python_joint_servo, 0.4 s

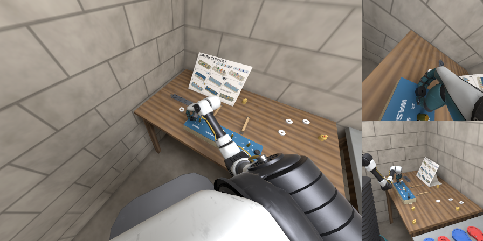R joints 11 23 99 34 -74 -17, 492 -316 72, 0 0 -100, 94 35 0, 21, tips 13 27 124, 24 62 126, 6 64 126, -10 43 56, -22 42 51. Torso joints 428. Base. Head -25 52. Camera 61 -37 704, 55 -26 -79, -42 -91 0
arm.servo_j([0.188, 0.401, 1.730, 0.602, -1.286, -0.292])
arm.gripper.move(0.021)
arm.move_thumb(0.013, 0.027, 0.124)
arm.move_index(0.024, 0.062, 0.126)
arm.move_middle(0.006, 0.064, 0.126)
arm.move_ring(-0.010, 0.043, 0.056)
arm.move_little(-0.022, 0.042, 0.051)
torso.move(0.428)
base.move(0.000, 0.000, 0.000)
head.move(-0.438, 0.909)

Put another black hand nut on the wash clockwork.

arm.servo_j([0.189, 0.116, 1.711, -0.191, -1.326, 0.493])
arm.gripper.move(0.006)
arm.move_thumb(0.016, 0.046, 0.118)
arm.move_index(0.022, 0.053, 0.122)
arm.move_middle(0.006, 0.055, 0.122)
arm.move_ring(-0.010, 0.043, 0.055)
arm.move_little(-0.021, 0.041, 0.052)
base.move(0.000, 0.000, -0.001)
head.move(-0.435, 0.908)
